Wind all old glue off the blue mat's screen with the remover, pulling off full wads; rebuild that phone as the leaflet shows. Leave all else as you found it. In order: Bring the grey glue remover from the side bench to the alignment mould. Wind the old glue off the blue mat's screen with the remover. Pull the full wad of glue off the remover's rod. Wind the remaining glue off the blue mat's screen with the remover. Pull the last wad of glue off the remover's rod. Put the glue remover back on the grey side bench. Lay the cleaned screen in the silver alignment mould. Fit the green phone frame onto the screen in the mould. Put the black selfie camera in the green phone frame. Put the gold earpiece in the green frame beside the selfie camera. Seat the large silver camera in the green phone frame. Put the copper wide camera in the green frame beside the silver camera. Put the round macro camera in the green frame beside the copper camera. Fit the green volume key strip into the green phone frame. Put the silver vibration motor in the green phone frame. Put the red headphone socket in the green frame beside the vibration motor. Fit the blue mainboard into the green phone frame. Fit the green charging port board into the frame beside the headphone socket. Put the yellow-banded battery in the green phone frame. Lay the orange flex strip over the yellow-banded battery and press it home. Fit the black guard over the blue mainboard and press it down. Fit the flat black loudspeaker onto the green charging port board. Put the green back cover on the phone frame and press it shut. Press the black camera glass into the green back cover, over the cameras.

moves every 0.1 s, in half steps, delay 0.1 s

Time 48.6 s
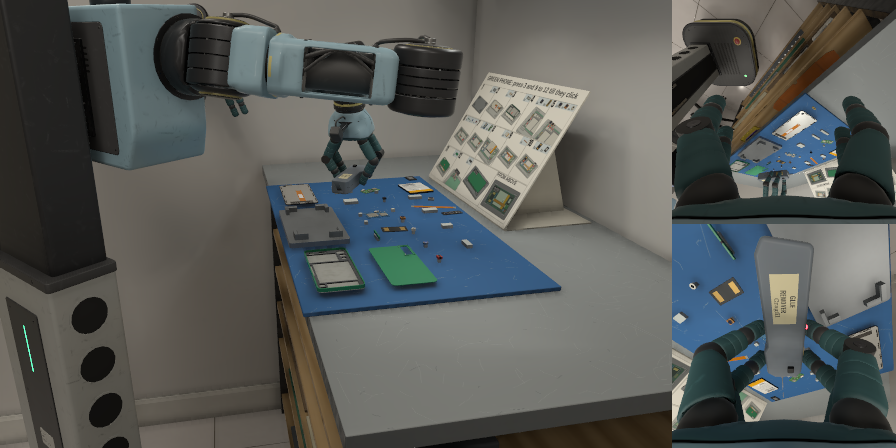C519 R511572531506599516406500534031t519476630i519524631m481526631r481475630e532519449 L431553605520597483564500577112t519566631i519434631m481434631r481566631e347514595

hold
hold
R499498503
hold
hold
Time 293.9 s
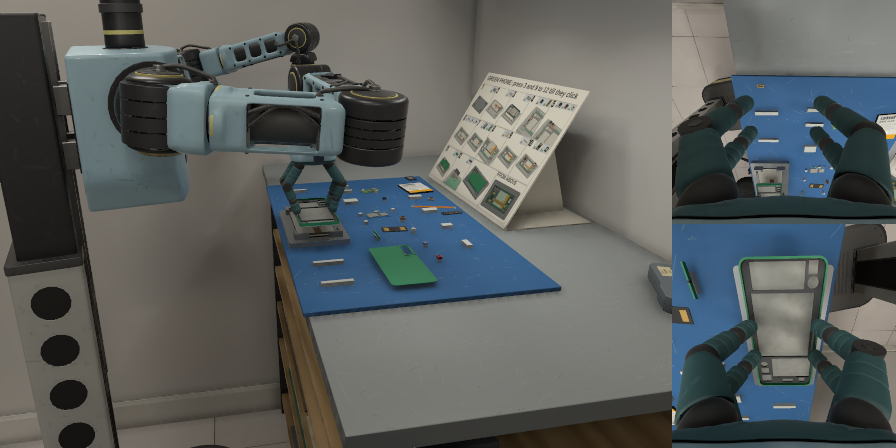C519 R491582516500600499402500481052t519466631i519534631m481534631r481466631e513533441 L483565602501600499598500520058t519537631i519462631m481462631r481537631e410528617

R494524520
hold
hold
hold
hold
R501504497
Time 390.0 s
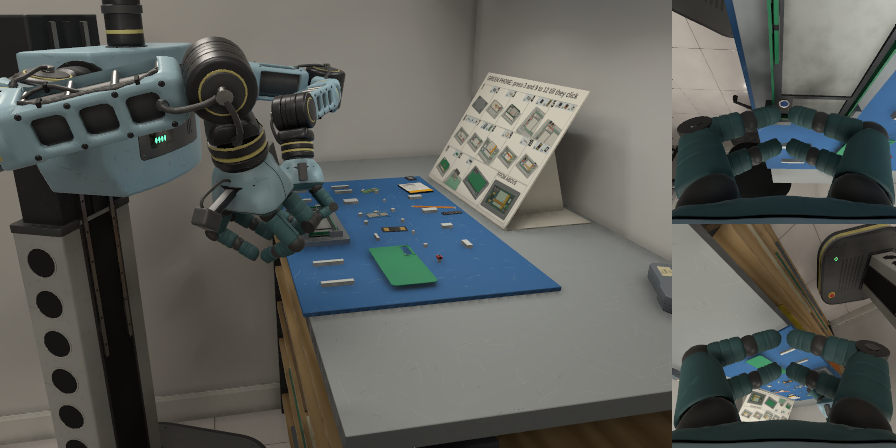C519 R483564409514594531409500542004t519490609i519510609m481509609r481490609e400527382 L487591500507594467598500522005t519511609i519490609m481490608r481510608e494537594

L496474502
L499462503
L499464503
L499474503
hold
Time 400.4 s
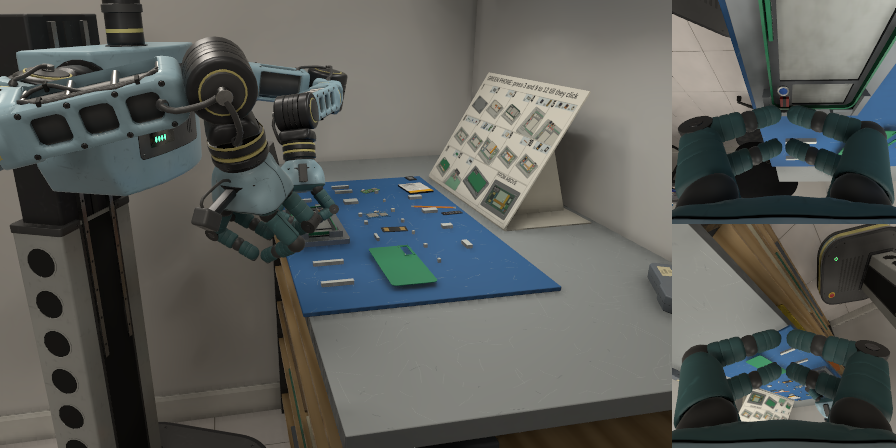C519 R483564409514594531409500542004t519490609i519510609m481509609r481490609e400527382 L488590496506594466599500517004t519510609i519490609m481491608r481509609e495537591

L496468502
Lm500499501
hold
hold
hold
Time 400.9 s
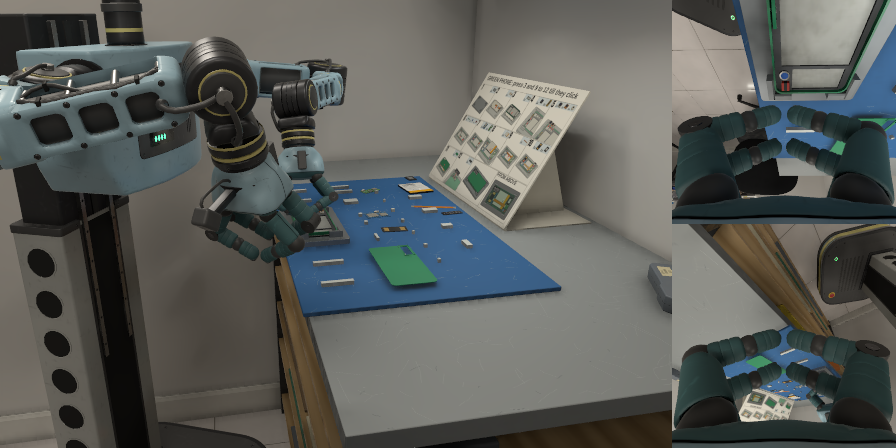C519 R483564409514594531409500542004t519490609i519510609m481509609r481490609e400527382 L487585496506594466599500517004t519510609i519490609m481490609r481510609e496534591

L505500511502508499500t500512500i500488500m500488500r500512500
L511500519504516498500m500487500
L522500532505526497500i500490500r500510500
L529502542506534495500
L536504549508540494500
L538504553510544493500t500501500
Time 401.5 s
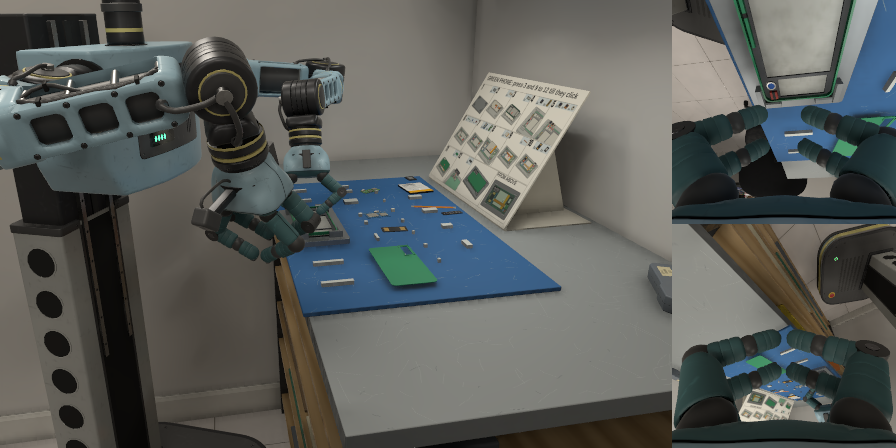C519 R483564409514594531409500542004t519490609i519510609m481509609r481490609e400527382 L490585500503595468600498504027t519522609i519478609m481478609r481522609e494534594

L538504553512546492500
L539504555512548492500
L539504555512546492500
L539504555513546494500
L537504555513546494500
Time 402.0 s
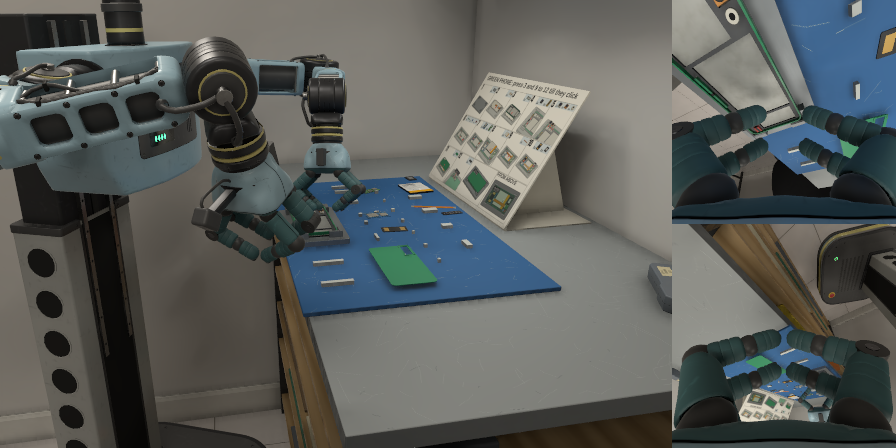C519 R483564409514594531409500542004t519490609i519510609m481509609r481490609e400527382 L498586511499597475596494472029t519523609i519478609m481477609r481522609e491532601

L537504555512546492500
L537504555510546493500
L538504553510546493500
L538504553512548492500
L538504553512546492500
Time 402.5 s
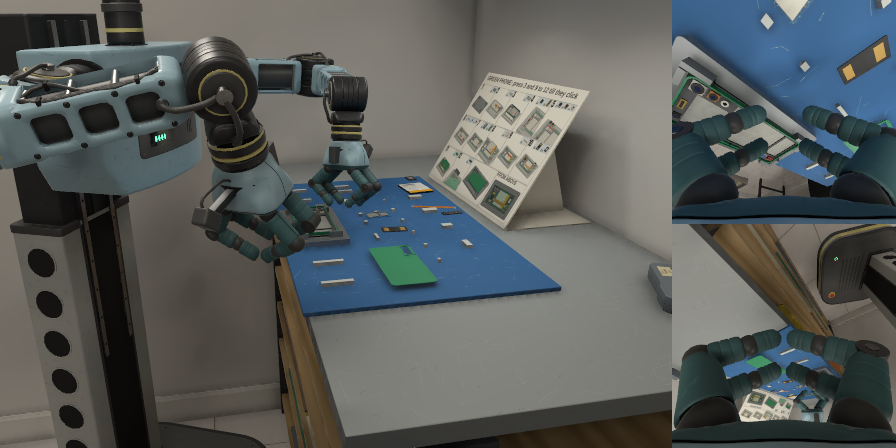C519 R483564409514594531409500542004t519490609i519510609m481509609r481490609e400527382 L506587522496598483581493442029t519523609i519478609m481477609r481522609e488531605

L539504555512546492500
L536504554512546492500
L537504555512546492500
L536504554512546492500
L536506552510544493500e494490507
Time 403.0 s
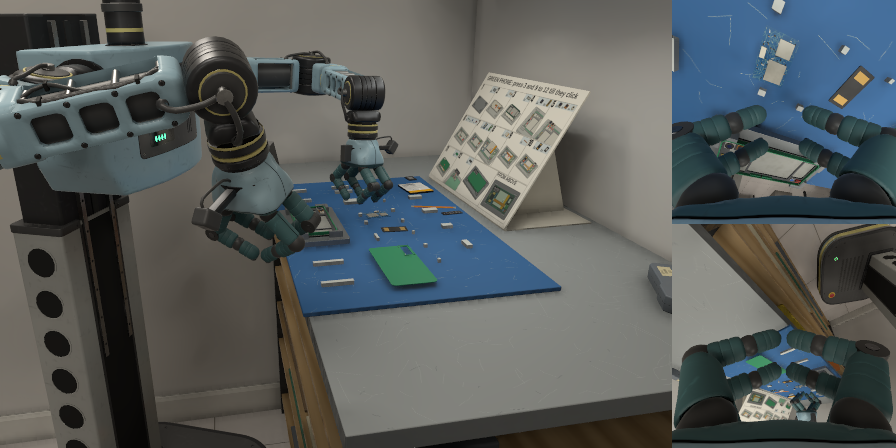C519 R483564409514594531409500542004t519490609i519510609m481509609r481490609e400527382 L515588533497600492558495419029t519523609i519478609m481477609r481522609e486531608

L533510546510542493500
L527514538508534494500
L518518529506524495500
L510514517504514498500
L504508509502506499500
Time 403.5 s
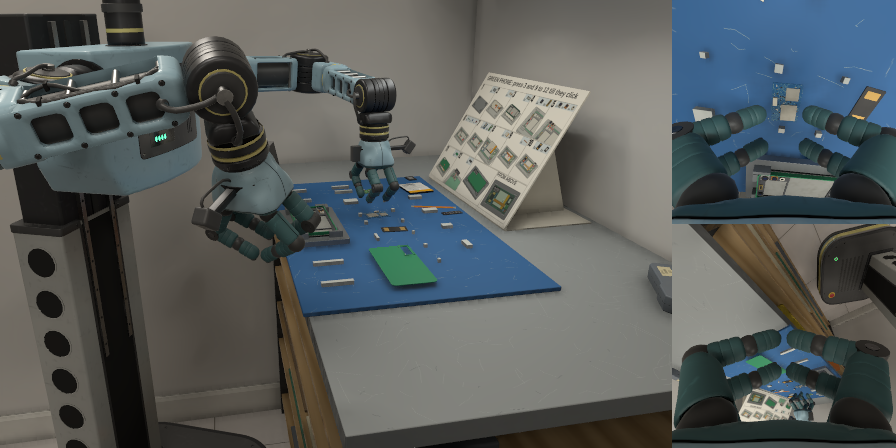C519 R483564409514594531409500542004t519490609i519510609m481509609r481490609e400527382 L521591542500600499533499406029t519523609i519478609m481477609r481522609e485530610

hold
hold
hold
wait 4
L500512496500504500500
L503524492500506500500
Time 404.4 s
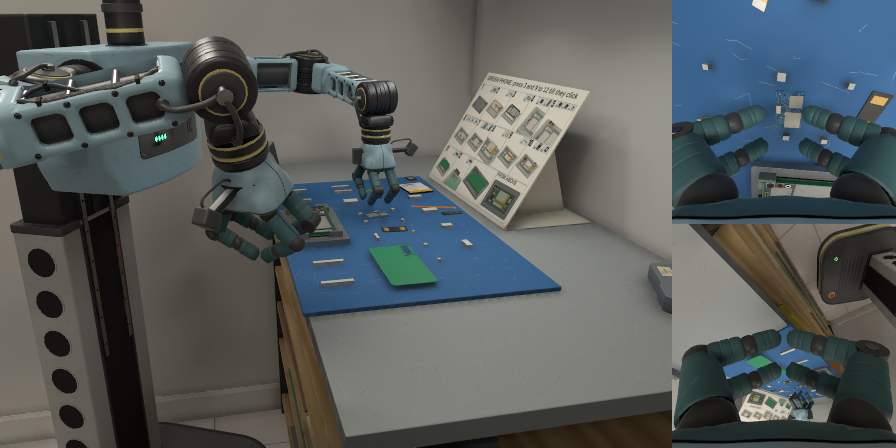C519 R483564409514594531409500542004t519490609i519510609m481509609r481490609e400527382 L522592543500600500531500405029t519523609i519478609m481477609r481522609e485530610

L505532491500508500500
L504532494
L501528497
L497522499
L498514501
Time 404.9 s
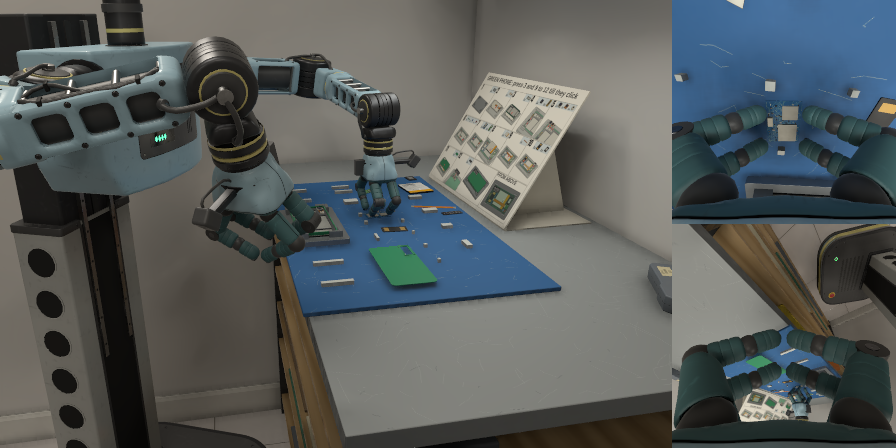C519 R483564409514594531409500542004t519490609i519510609m481509609r481490609e400527382 L523598541500600500527500404029t519523609i519478609m481477609r481522609e486532608

hold
hold
hold
Lt500495500i500505500m500505500r500495500
hold
Lt500495500i500505500m500505500r500495500
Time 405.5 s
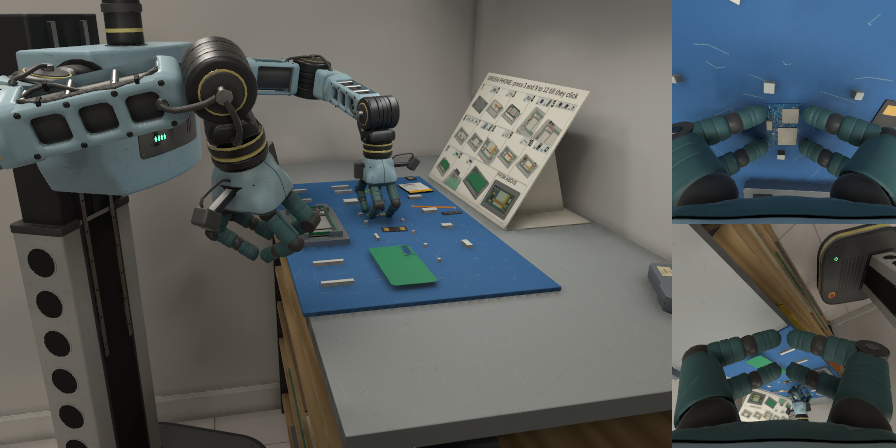C519 R483564409514594531409500542004t519490609i519510609m481509609r481490609e400527382 L523599541500600500527500404027t519522609i519478609m481478609r481522609e486533608

Lt500499499i500502499m500502499r500498499
Lt500497498i500504498m500504498r500496498
Lt500496497i500507496m500506496r500494496
Lm500507496r500493496
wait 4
L498496501
L498488501
L498472501
L496458502
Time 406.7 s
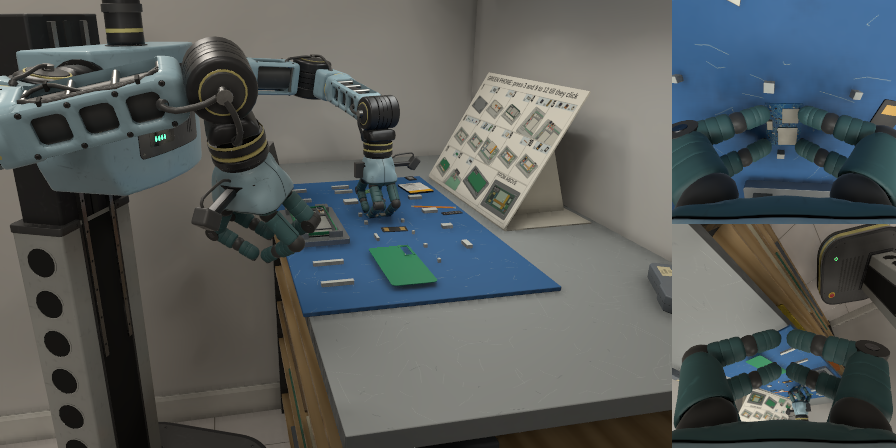C519 R483564409514594531409500542004t519490609i519510609m481509609r481490609e400527382 L523598541500600500527500404022t519519609i519481609m481480609r481519609e486532608

L496450502
L498452501
L499468503
hold
hold
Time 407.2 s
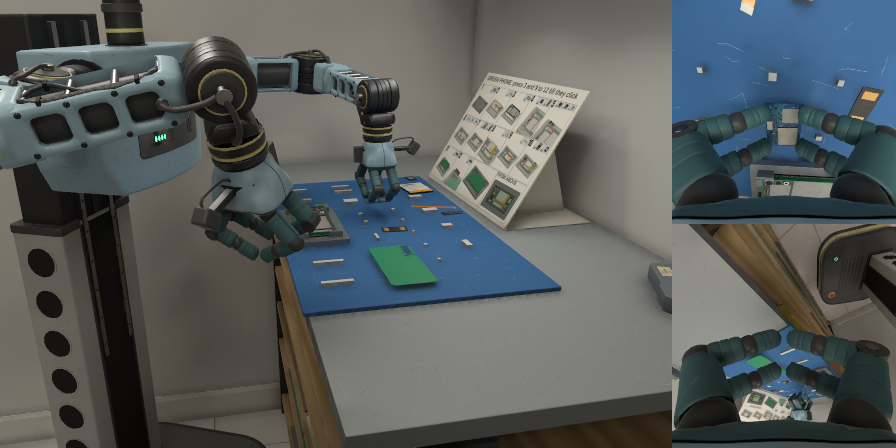C519 R483564409514594531409500542004t519490609i519510609m481509609r481490609e400527382 L523590541500600500527500404022t519519609i519481609m481480609r481519609e486530608

hold
L498498501
hold
L496498500500504500500
L494498501500512500500
L488498499500522500500
L486498498500532500500
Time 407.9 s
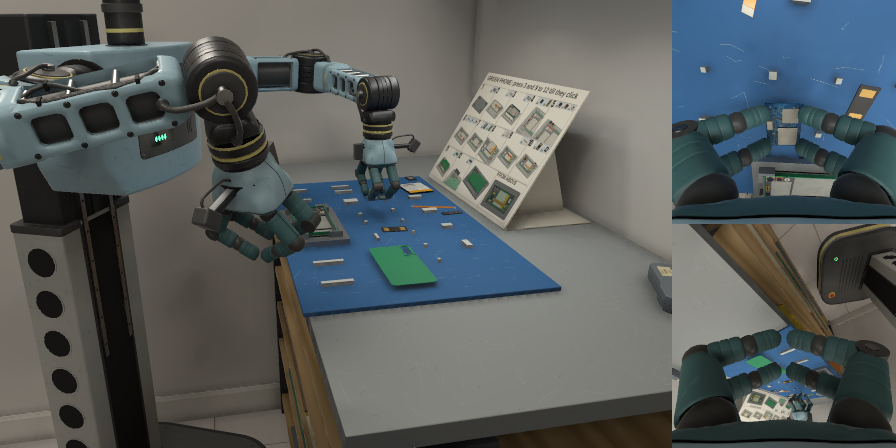C519 R483564409514594531409500542004t519490609i519510609m481509609r481490609e400527382 L523589541500600500525500403022t519519609i519481609m481480609r481519609e486530608

L481500498500542500500
L479500497500546500500
L479500497500548500500
L478498495500550500500
L478498495500550500500
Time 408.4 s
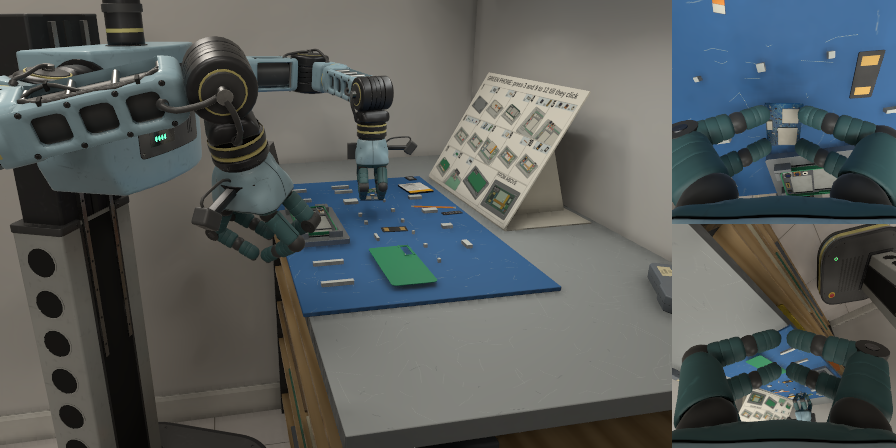C519 R483564409514594531409500542004t519490609i519510609m481509609r481490609e400527382 L519589540500600500498500400022t519519609i519481609m481480609r481519609e486530609

L478498495500550500500
L479498497500550500500e500494500
L479500497500550500500e499490503
L479498497500550500500e500494500
L476500496500550500500
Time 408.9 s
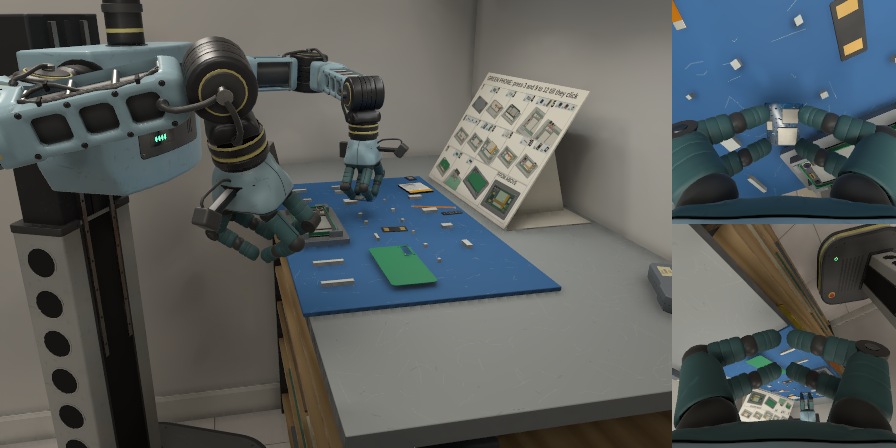C519 R483564409514594531409500542004t519490609i519510609m481509609r481490609e400527382 L515589539500600500463500407022t519519609i519481609m481480609r481519609e485529609

L479498497500550500500
L479498497500550500500
L479498497500550500500
L476498496498550501500
L478500495498548501500
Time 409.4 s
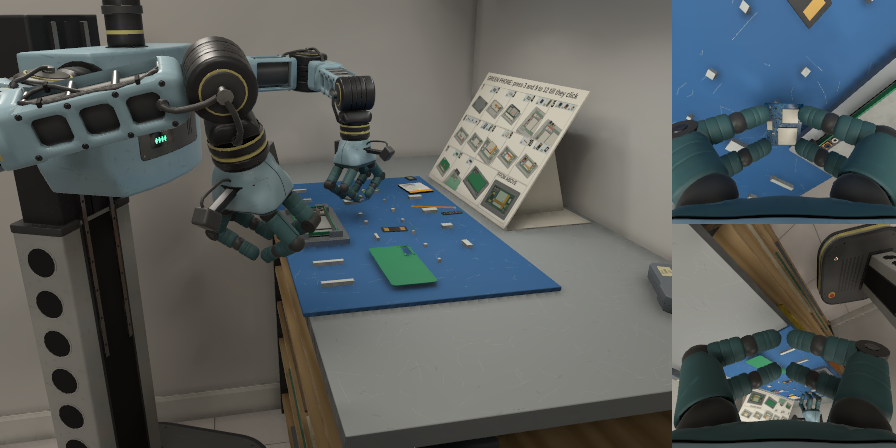C519 R483564409514594531409500542004t519490609i519510609m481509609r481490609e400528382 L511589538501600500433501426022t519519609i519481609m481480609r481519609e485529610

L478500495500548500500
L479500497500548500500
L479498497500550500500
L479498497500550500500
L479498497500550500500
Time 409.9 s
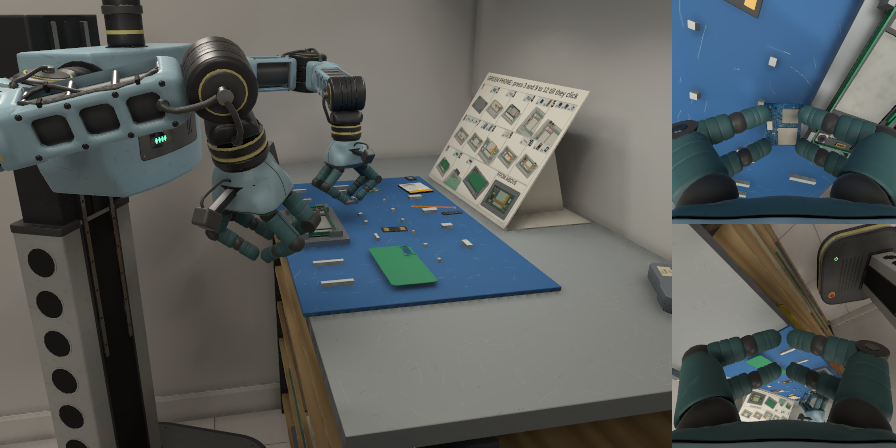C519 R483564409514594531409500542004t519490609i519510609m481509609r481490609e400528382 L507589537500600500412500453022t519519609i519481609m481480609r481519609e484529610

L479498497500550500500
L478498495500550500500
L478500495500550500500e502492499
L476500496500550500500
L479500497500550500500
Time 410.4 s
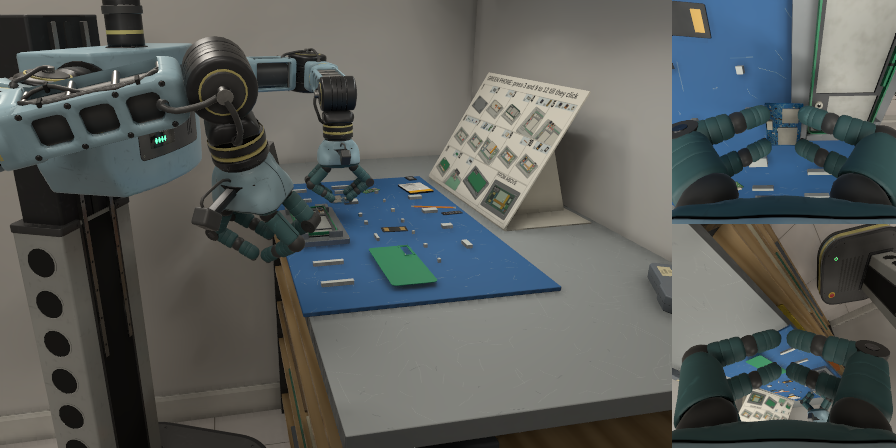C519 R483564409514594531409500542004t519490609i519510609m481509609r481490609e400528382 L503589536501600500401501487022t519519609i519481609m481480609r481519609e484529611

L479498497500550500500
L479498497500550500500
L479498497500550500500
L477500498500550500500
L477500498500550500500
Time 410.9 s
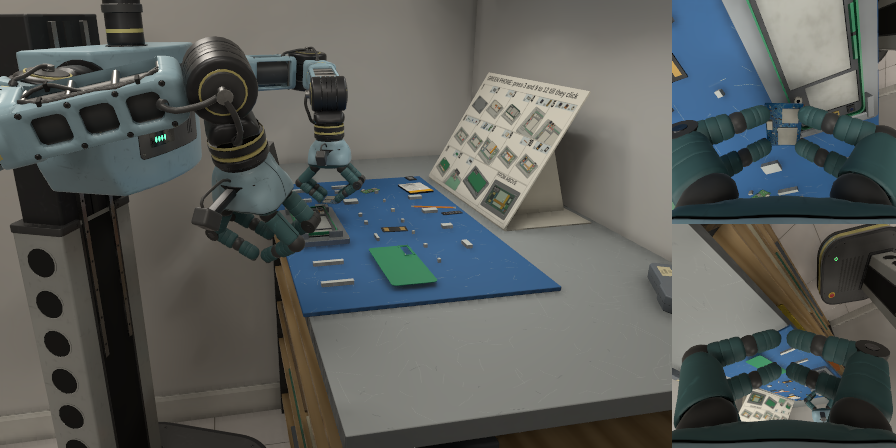C519 R483564409514594531409500542004t519490609i519510609m481509609r481490609e400527382 L499588535501600500403501523022t519519609i519481609m481480609r481519609e484529611

L479500497500548500500
L478498495500548500500
L478498495500550500500
L478498495500550500500
L479498497500550500500
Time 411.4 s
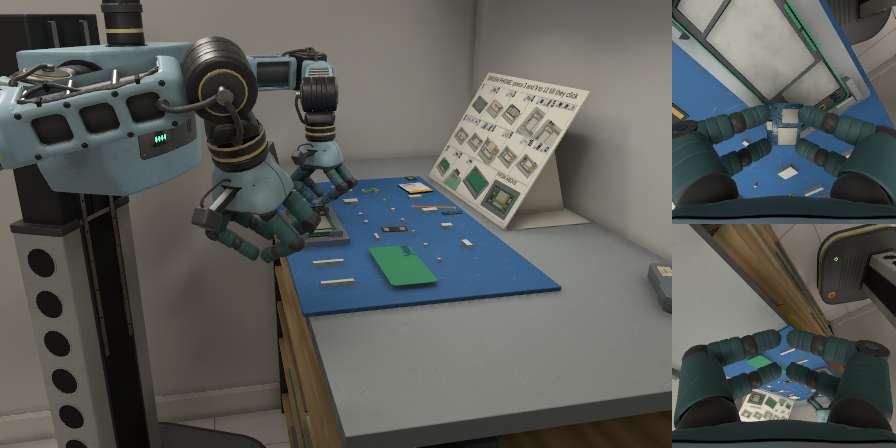C519 R483564409514594531409500542004t519490609i519510609m481509609r481490609e400527382 L494588534501600499417501555022t519519609i519481609m481480609r481519609e485529610

L479500497500550500500
L479500497500550500500
L479502497500550500500
L478502495500550500500
L478504495500550500500e506494493
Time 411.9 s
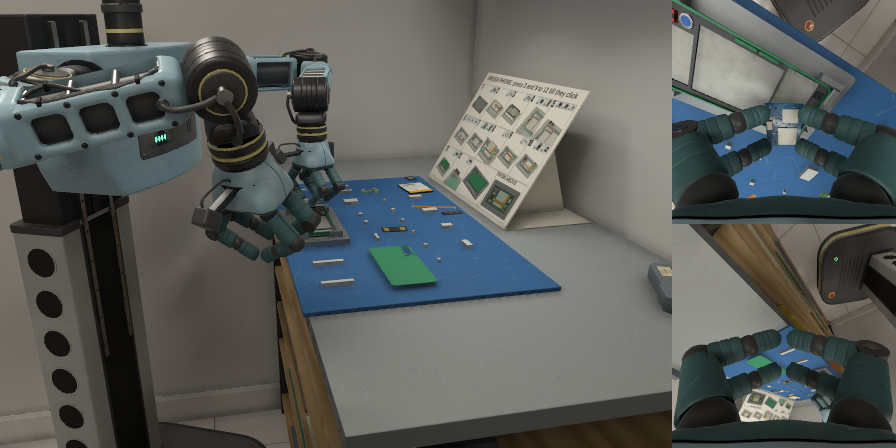C519 R483564409514594531409500542004t519490609i519510609m481509609r481490609e400527382 L490589533501600499441501581022t519519609i519481609m481480609r481519609e485529610

L478506495500548500500
L479508497500546500500
L481514498500540500500
L487520500500530500500
L489520501500520500500
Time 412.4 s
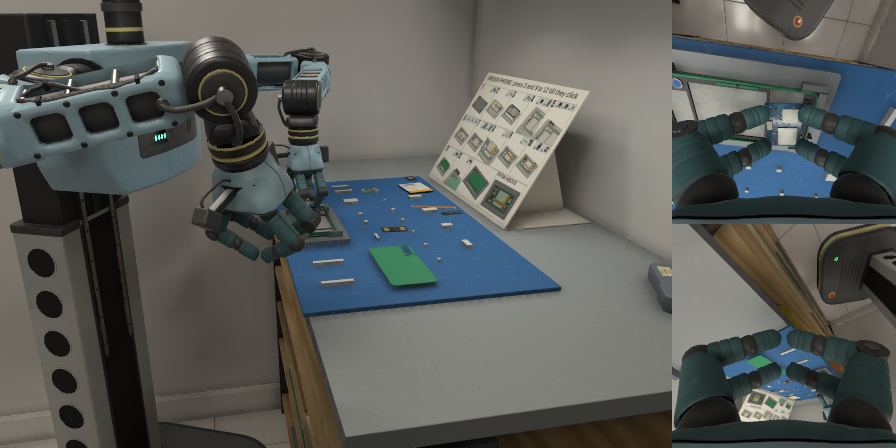C519 R483564409514594531409500542004t519490609i519510609m481509609r481490609e400527382 L486590532501600499471501596022t519519609i519481609m481480609r481519609e486529609

hold
hold
hold
hold
L500506500
L502510499
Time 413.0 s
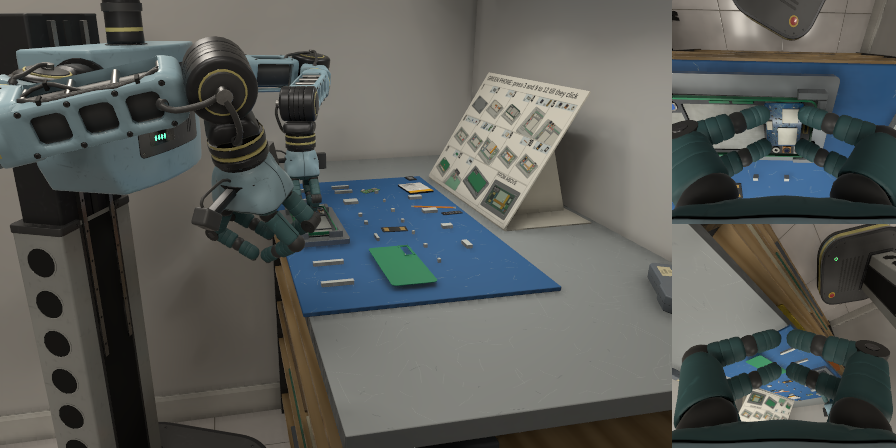C519 R483564409514594531409500542004t519490609i519510609m481509609r481490609e400527382 L485593532501600499480501598022t519519609i519481609m481480609r481519609e486530608

L503510501501500502500
hold
hold
L498500501
hold
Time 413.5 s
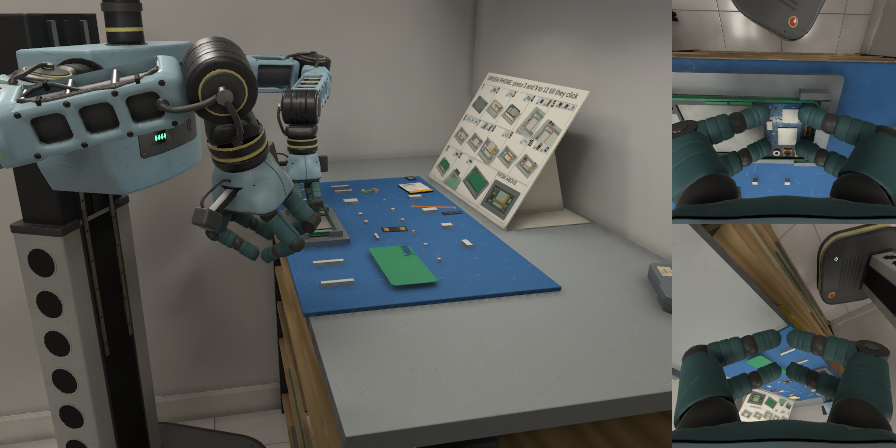C519 R483564409514594531409500542004t519490609i519510609m481509609r481490609e400527382 L485594532500600500480500598022t519519609i519481609m481480609r481519609e486531608

hold
Lt500496498i500508495
L499500503
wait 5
L497502504
hold
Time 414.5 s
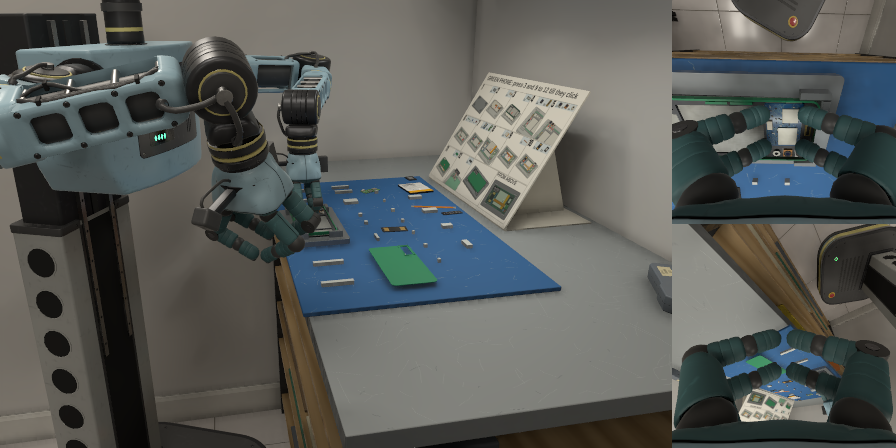C519 R483564409514594531409500542004t519490609i519510609m481509609r481490609e400527382 L485594532500600500480500598022t519519609i519481609m481480609r481519609e486531608

hold
hold
Lt500498499i500504498m500504498r500497498
Lt500500501i500501500m500500499r500501500
L499500503t500502500i500498500m500498500r500502500
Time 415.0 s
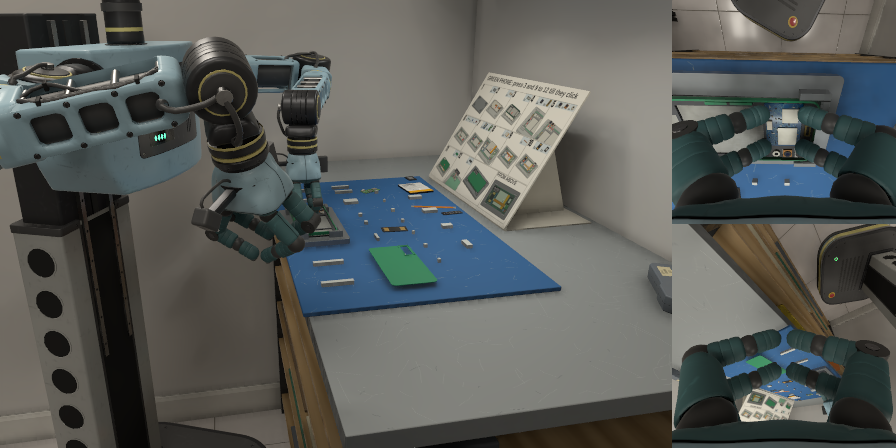C519 R483564409514594531409500542004t519490609i519510609m481509609r481490609e400527382 L485594532500600500480500598022t519519609i519481609m481480609r481519609e486531608

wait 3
Lt500502501
hold
L499496503t500502501
L499486503t500502501
L497474504t500502501
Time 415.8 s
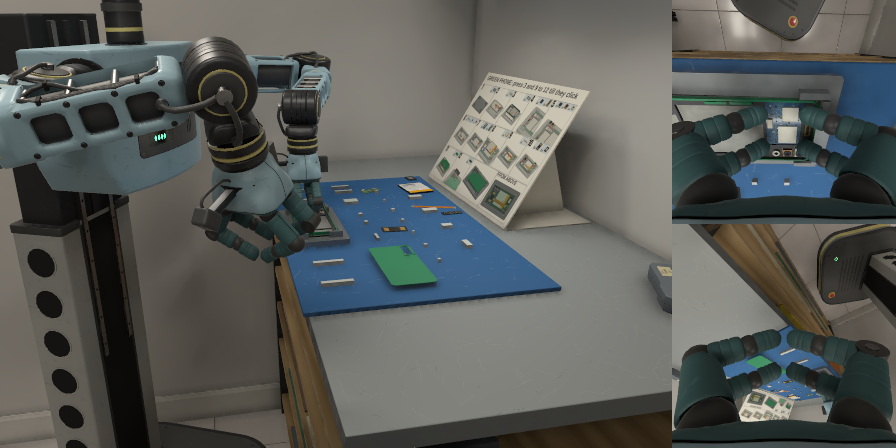C519 R483564409514594531409500542004t519490609i519510609m481509609r481490609e400527382 L485594532500600500480500598025t519520608i519479609m481479609r481520609e486531608

L498462501r500501500
L498464501
L498476501
hold
hold
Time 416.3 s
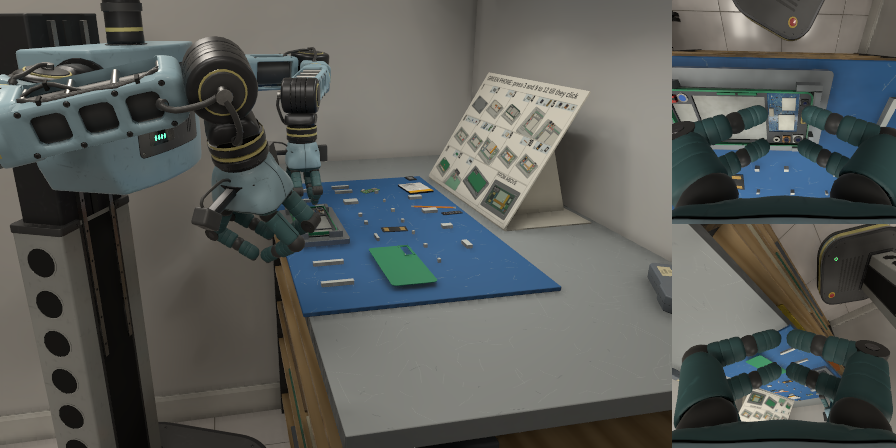C519 R483564409514594531409500542004t519490609i519510609m481509609r481490609e400527382 L485588532500600500480500598027t519522609i519479609m481479609r481521609e486528609

hold
L502500508501492497500t500504502i500495502m500495502r500505502
L506498517501482497500t500506504i500493504m500493504r500507504
L512498530503470496500t500505503
L518498538503462496500
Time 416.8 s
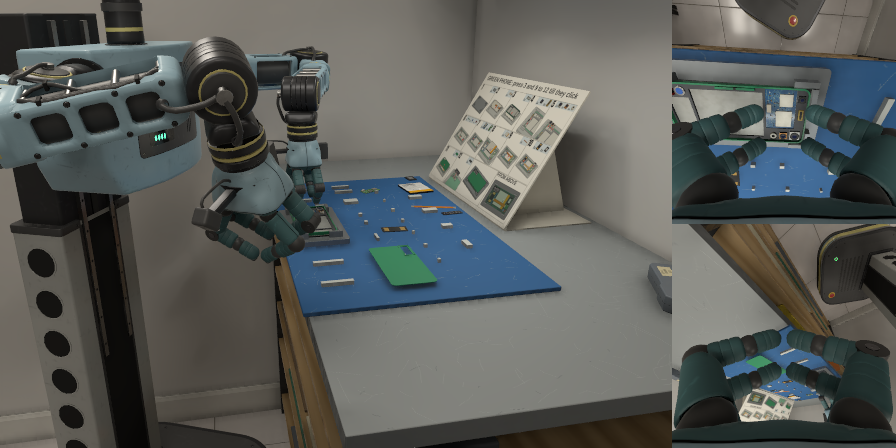C519 R483564409514594531409500542004t519490609i519510609m481509609r481490609e400527382 L486588533501600500475500597036t519527612i519474612m481474611r481526611e485528609

L521500545505456496500
L523500549505454496500i500499500
L524500551505452496500
L524498551505452496500
L526498550505450496500
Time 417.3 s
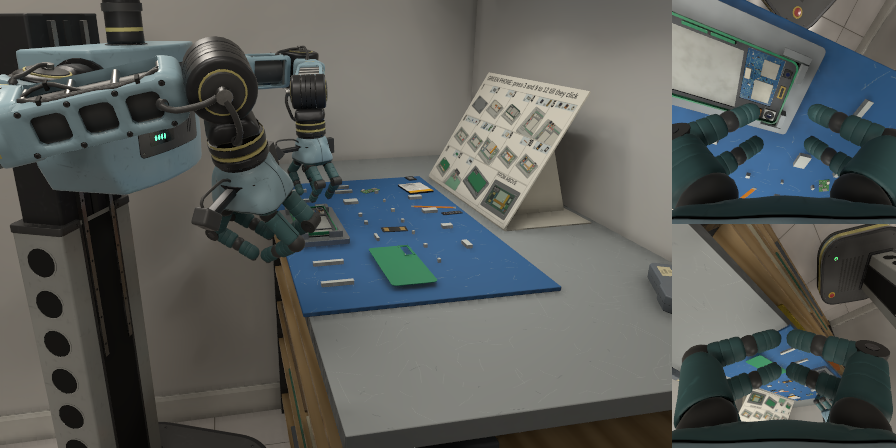C519 R483564409514594531409500542004t519490609i519510609m481509609r481490609e400527382 L491588543503600503446499584040t519528613i519472613m481472613r481528613e479528616

L526498550506450495500
L526500550506450495500
L524500551506450495500
L524500551505452496500
L524498551505452496500
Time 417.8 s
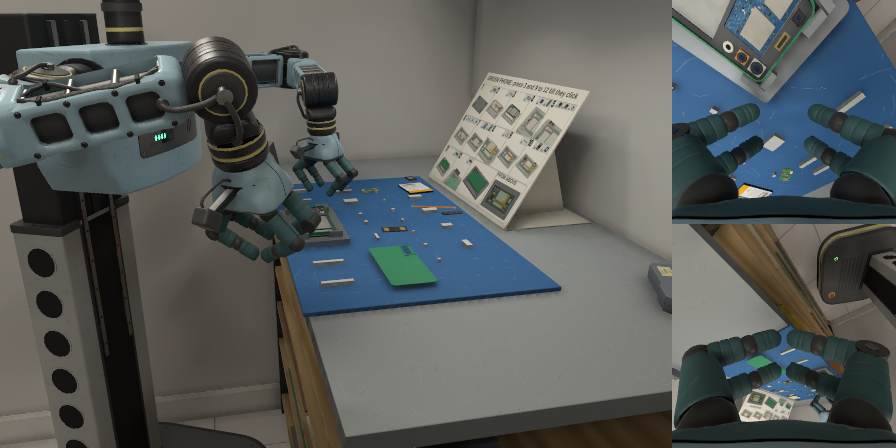C519 R483564409514594531409500542004t519490609i519510609m481509609r481490609e400527382 L496588553504600508420498560040t519528613i519471613m481472613r481528613e473528621

L526498550506452495500
L526498550507450497500
L526498550507450497500
L525500548505450497500
L523500549506450499500
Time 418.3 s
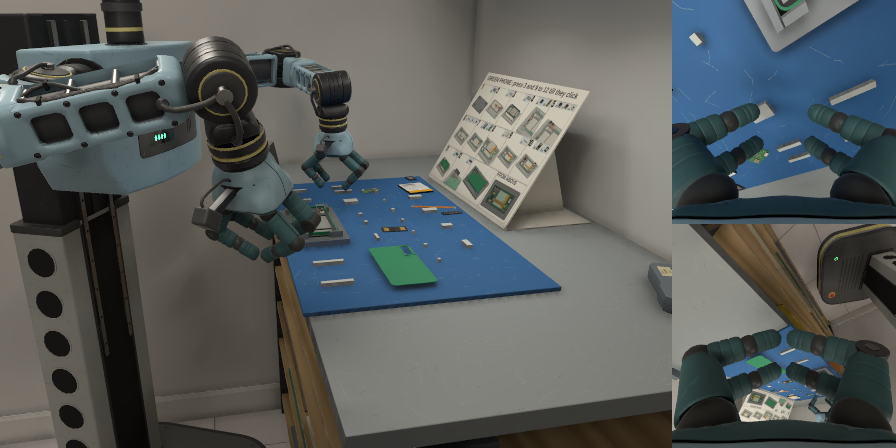C519 R483564410514594531409500542004t519490609i519510609m481509609r481490609e400527382 L502587563502599513404498529040t519528613i519471613m481472613r481528613e468528624

L524500551506450499500
L524498551506452499500
L526498550508452498500
L526498550508452498500
L526498550507450501500
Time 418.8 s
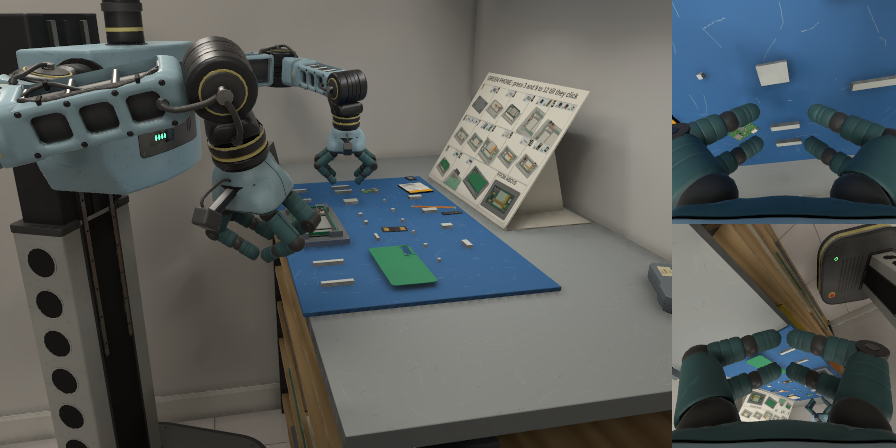C519 R483564410514594531409500542004t519490609i519510609m481509609r481490609e400527382 L507587573497598517400498494040t519528613i519471613m481472613r481528613e465528626

L526498550507450501500
L526498550507450501500
L526500550507452501500
L526500550507452501500
L522502547507454501500
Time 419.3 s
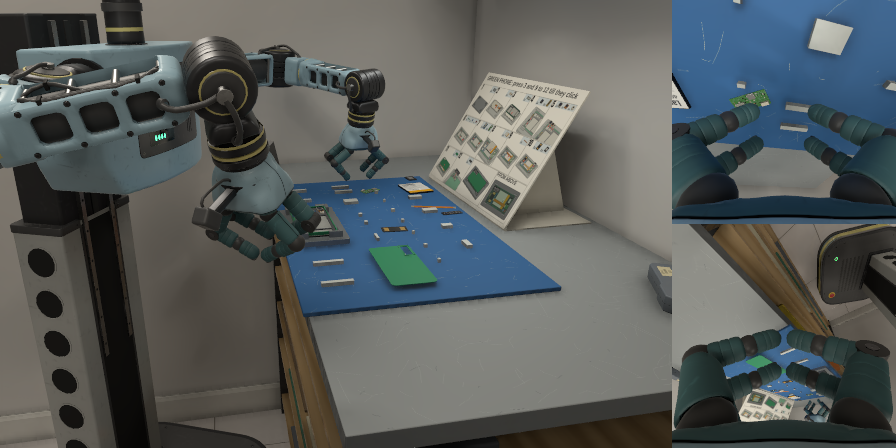C519 R483564410514594531409500542004t519490609i519510609m481509609r481490609e400527382 L513587583490598519408498460040t519528613i519471613m481472613r481528613e465528626

L520504543506456499500
L517510536506464499500
L513514527504474500500
L506512517
L502508508502494499500
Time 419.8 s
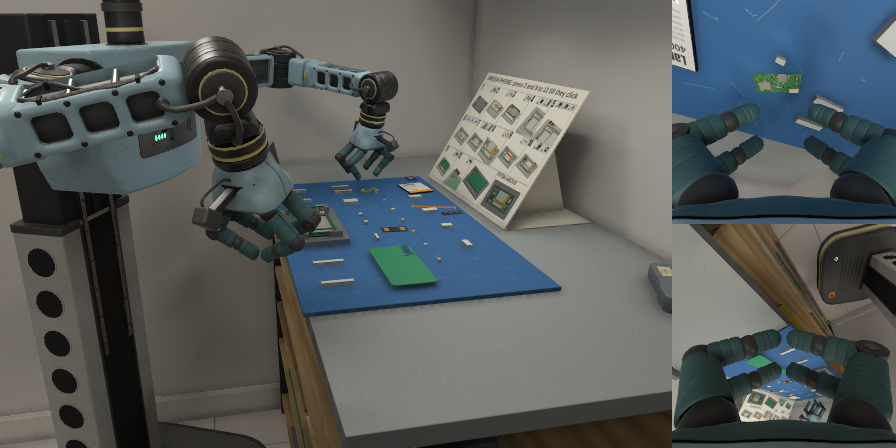C519 R483564410514594531409500542004t519490609i519510609m481509609r481490609e400527382 L517589591483597519422499437040t519528613i519471613m481472613r481528613e465528626

L499502503
hold
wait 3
L499498498
hold
hold
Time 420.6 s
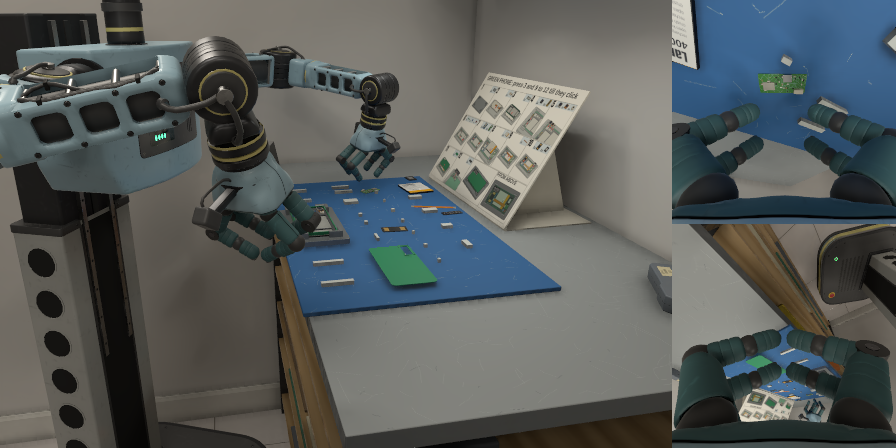C519 R483564410514594531409500542004t519490609i519510609m481509609r481490609e400527382 L517590591484597520423500436040t519528613i519471613m481472613r481528613e465528626

L497498499
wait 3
L504512498500498500500
L507524497
L509534496500496500500
L506532495
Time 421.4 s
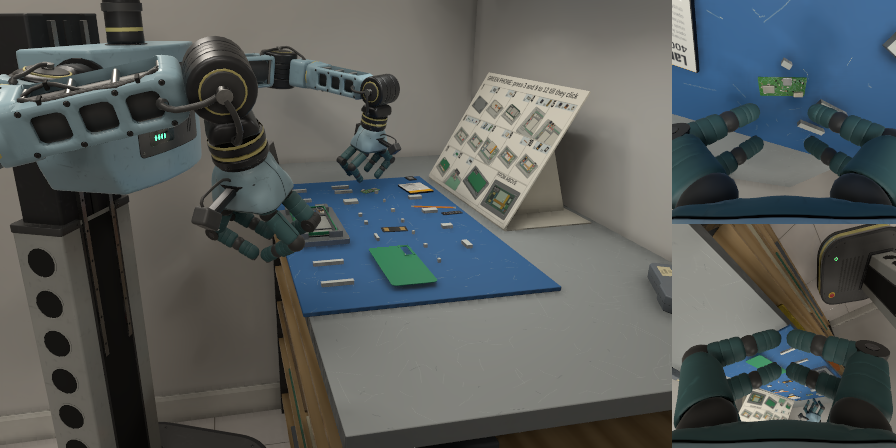C519 R483564410514594531409500542004t519490609i519510609m481509609r481490609e400527382 L518591591483597520424500435040t519528613i519471613m481472613r481528613e466529625

L504528498
L500522500
L498514501
hold
hold
